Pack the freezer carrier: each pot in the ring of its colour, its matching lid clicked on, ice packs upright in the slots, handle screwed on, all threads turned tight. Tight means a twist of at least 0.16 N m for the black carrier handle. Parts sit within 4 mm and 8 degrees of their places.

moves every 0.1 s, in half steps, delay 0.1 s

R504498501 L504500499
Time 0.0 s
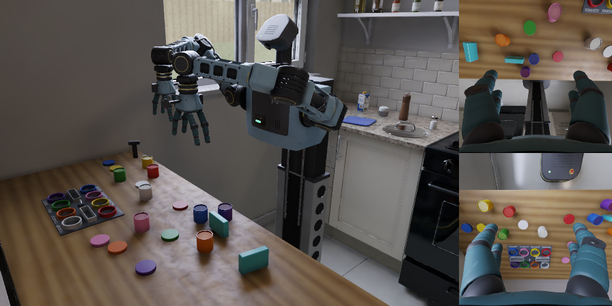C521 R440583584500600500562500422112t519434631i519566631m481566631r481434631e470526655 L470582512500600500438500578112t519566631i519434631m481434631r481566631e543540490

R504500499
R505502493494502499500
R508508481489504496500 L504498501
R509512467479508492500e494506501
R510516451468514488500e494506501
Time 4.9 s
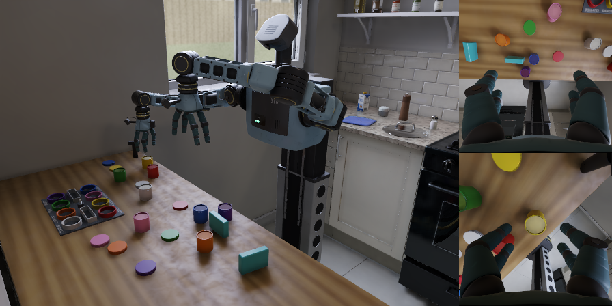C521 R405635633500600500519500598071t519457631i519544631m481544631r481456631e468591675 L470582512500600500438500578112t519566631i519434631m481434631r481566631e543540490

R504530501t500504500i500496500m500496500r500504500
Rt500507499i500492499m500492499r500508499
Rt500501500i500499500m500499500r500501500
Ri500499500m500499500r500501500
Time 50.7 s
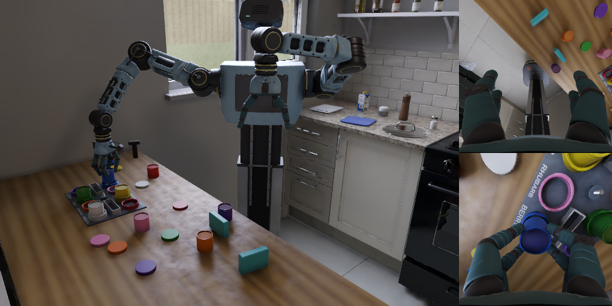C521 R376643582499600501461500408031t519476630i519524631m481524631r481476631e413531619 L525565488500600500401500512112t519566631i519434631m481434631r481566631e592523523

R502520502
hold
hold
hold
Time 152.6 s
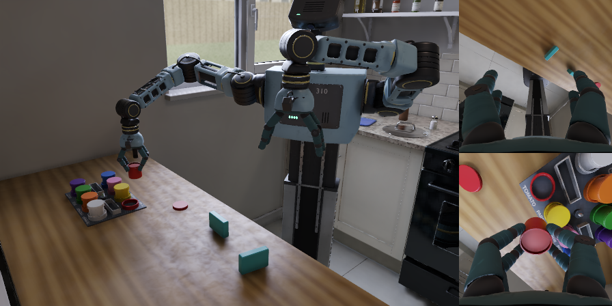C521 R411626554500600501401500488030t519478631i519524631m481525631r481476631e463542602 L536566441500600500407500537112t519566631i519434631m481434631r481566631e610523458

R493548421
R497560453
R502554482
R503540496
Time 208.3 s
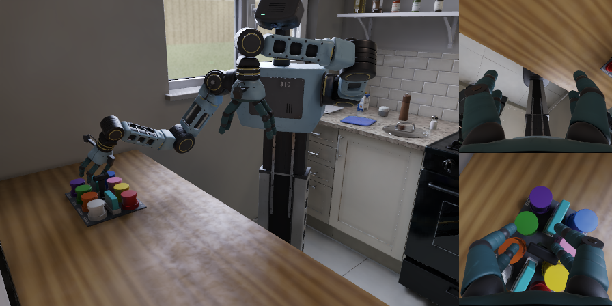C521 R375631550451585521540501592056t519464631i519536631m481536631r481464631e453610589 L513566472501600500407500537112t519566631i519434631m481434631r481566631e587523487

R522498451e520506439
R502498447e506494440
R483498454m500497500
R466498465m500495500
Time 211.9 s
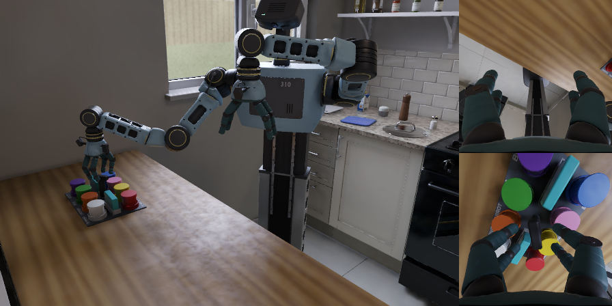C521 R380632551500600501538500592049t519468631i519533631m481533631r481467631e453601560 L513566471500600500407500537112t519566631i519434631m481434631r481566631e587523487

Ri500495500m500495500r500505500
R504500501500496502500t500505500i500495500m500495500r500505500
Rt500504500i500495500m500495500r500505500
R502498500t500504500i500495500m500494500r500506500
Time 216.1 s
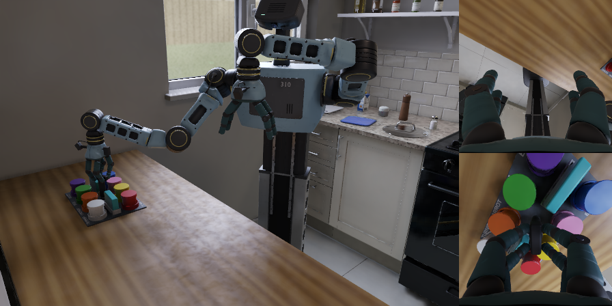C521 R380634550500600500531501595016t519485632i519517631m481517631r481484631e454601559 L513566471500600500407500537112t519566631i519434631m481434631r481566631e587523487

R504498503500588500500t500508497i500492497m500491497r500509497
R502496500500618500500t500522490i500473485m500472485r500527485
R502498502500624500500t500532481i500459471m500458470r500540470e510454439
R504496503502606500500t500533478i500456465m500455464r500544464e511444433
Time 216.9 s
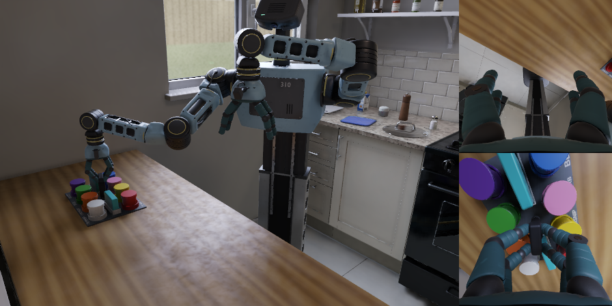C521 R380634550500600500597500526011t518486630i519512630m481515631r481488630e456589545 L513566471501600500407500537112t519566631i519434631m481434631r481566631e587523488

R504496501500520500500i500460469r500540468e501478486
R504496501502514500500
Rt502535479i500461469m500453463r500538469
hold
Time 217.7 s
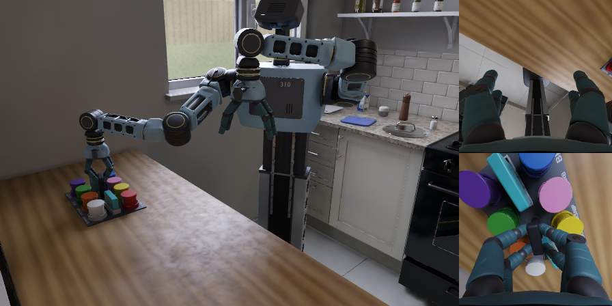C521 R380634550500600500599500516011t517484631i519511629m481517631r481490630e457585542 L513566471500600500407500537112t519566631i519434631m481434631r481566631e587523488

R504492503500480500500t501510497i500488495m500485495r500512495
R504490503500482500500t500499500i500501500m500501500r500499500
R504486503t499496500i500502499m500504500r500498499
R504466503t499494500i500503499m500506500r500497499
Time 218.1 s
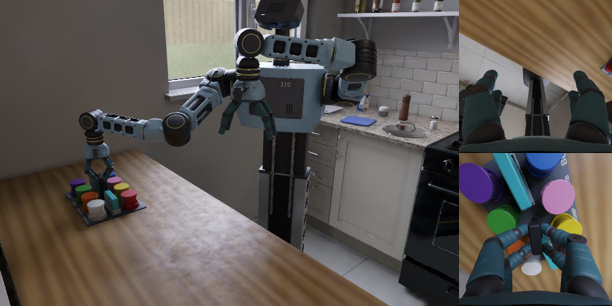C521 R380634550500600500597500525014t518484631i519514631m481517631r481487631e456586542 L512566471501600500407500537112t519566631i519434631m481434631r481566631e587523488

R505444503t500482500i500518500m500518500r500480500e498464481
R517424505t501481500i500527500m500519500r500471499e504446468
R531414508i500521501m500515500r500477500e515428456
R548414516i500511500m500507500r500489500e528426452
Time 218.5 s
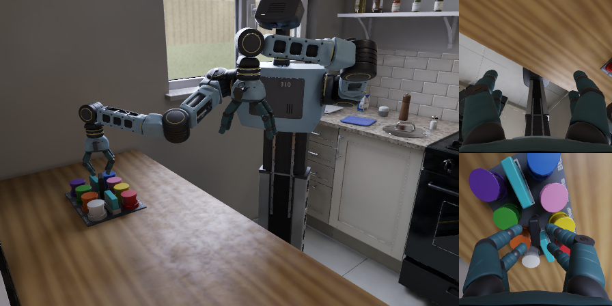C521 R381626551500600500597500526043t517469631i519527631m481531631r481472631e456581539 L513566471500600500407500537112t519566631i519434631m481434631r481566631e587523487

R557426519t501498500r500498500e535432456
R546450515e528454471
hold
hold
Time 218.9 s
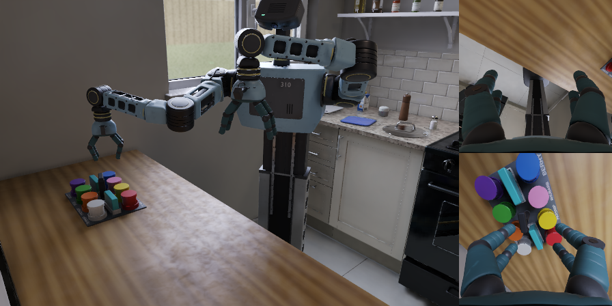C521 R389613554499600500597501525060t518462631i519538631m481538631r481461631e462569532 L513566471500600500407500537112t519566631i519434631m481434631r481566631e587523488

hold
hold
hold
hold
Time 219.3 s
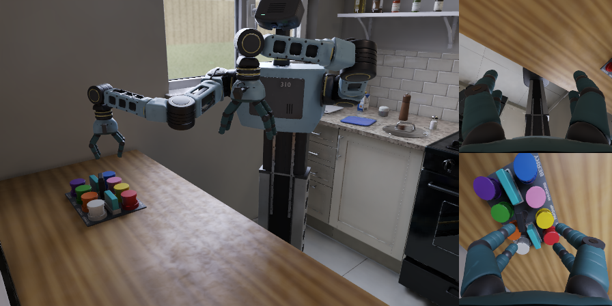C521 R390612554500600500597500525060t519462631i519538631m481538631r481461631e462568531 L512566471501600500407500537112t519566631i519434631m481434631r481566631e587523488

hold
hold
hold
hold
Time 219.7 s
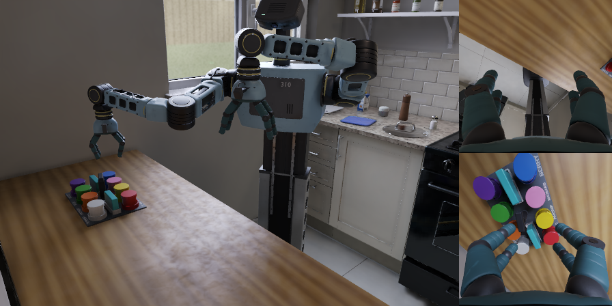C521 R390612554500600500597500526060t519462631i519538631m481538631r481461631e462568531 L513566471500600500407500537112t519566631i519434631m481434631r481566631e587523488

hold
hold
hold
hold
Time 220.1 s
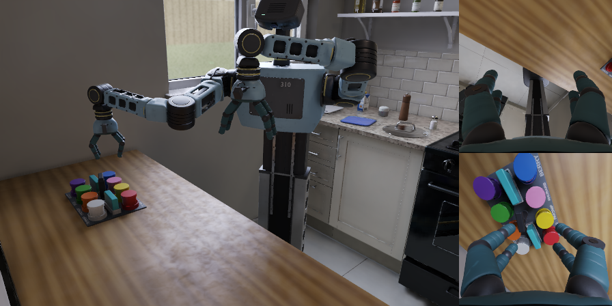C521 R390612554500600500597500526060t519462631i519538631m481538631r481461631e462568531 L513566471500600500407500537112t519566631i519434631m481434631r481566631e587523488

hold
hold
hold
hold
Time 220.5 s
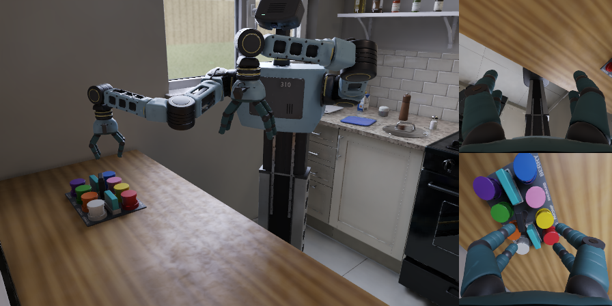C521 R390612554500600500597500526060t519462631i519538631m481538631r481461631e462568531 L513566471500600500407500537112t519566631i519434631m481434631r481566631e587523488

done
